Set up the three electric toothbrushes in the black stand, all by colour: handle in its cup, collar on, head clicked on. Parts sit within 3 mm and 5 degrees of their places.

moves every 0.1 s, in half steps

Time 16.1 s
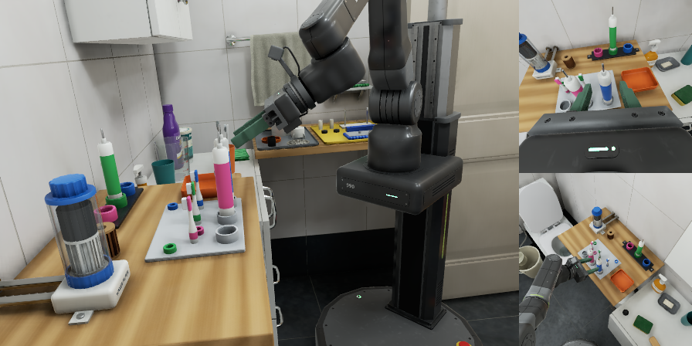C518 R485544429415552502502500600052e570444483

R498500501
R487508502
R471516501
R460524502501500502500
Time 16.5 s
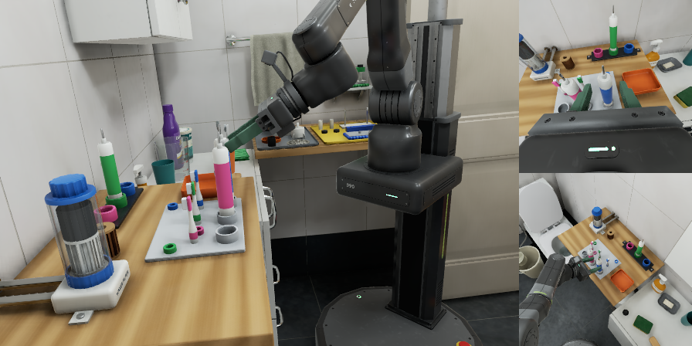C518 R481546429415552502502500600052e567445482

R457526502
R467520502
R482510503500500500460
R495504504500500500460
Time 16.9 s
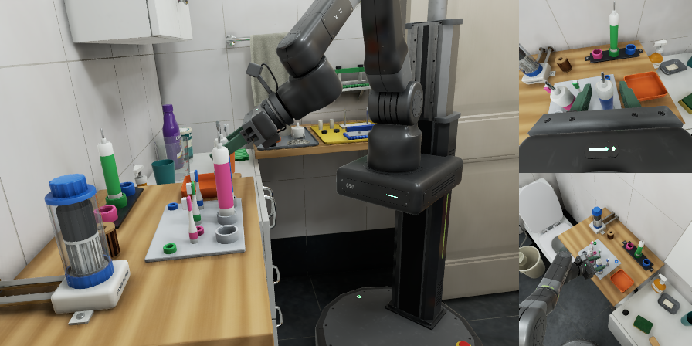C518 R475550430414552502503500600052e562448478

R501500502498500501460
R501498502498500501460
R501498502500500500471
hold
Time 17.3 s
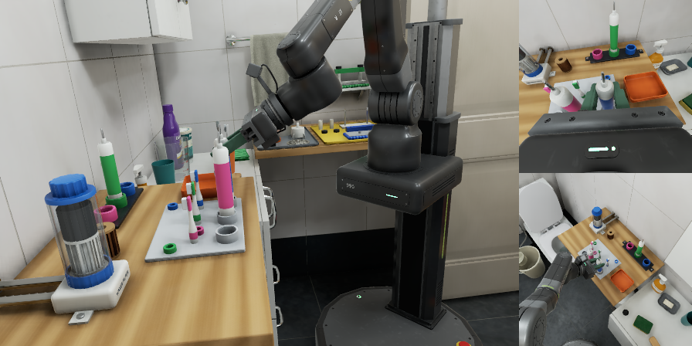C518 R475550430414551502503500600027e562448478

hold
hold
R501494502
R501470502
R500446503
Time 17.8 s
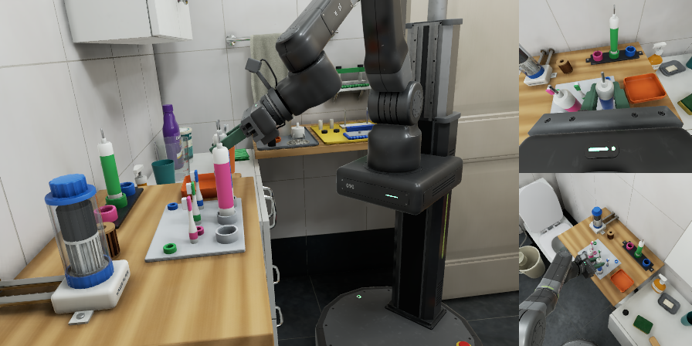C518 R474548429414551502503500600027e563447479

R486442515
R464452529
R437468543
R420480550
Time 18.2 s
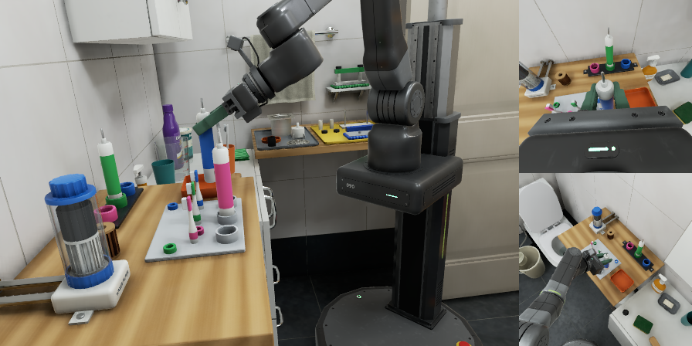C518 R465538436414551502503500600027e564445486

R411490552500502500500
R409494551
R408498547
R407500545
